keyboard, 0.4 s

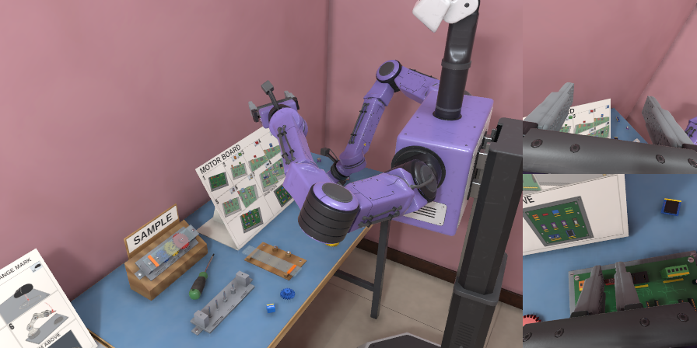R 167 930 1442, -52 77 37, 58 0 82, 18. L 3 489 1218, -21 7 98, 96 -18 22, 94. Base. Camera 987, -2 51 86, 100 4 0

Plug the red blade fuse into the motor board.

R> f6 x9
